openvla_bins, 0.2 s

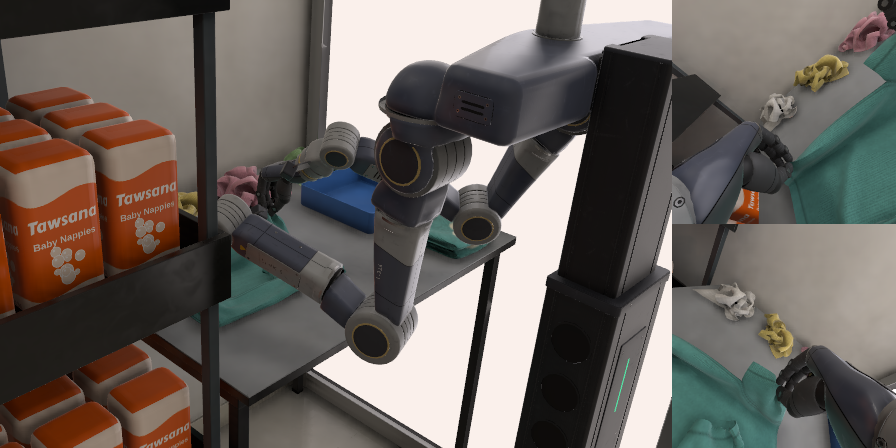R -132 -27 1546, -22 81 54, -75 -49 44, 0, tips 16 46 121, 22 58 125, 4 53 124, -12 51 122, -27 53 110. L -291 91 1404, -23 79 57, 67 55 -49, 0, tips 17 -45 122, 21 -58 125, 4 -55 124, -12 -51 122, -28 -53 109. Base. Camera 1560, 6 -90 -44

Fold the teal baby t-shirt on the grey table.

137 132 120 132 123 132 0 128 128 128 128 128 128 128 128 128 128 128 128 128 128 128 131 129 125 133 126 133 0 128 128 128 128 128 128 128 128 128 128 128 128 128 128 128 128 128 128
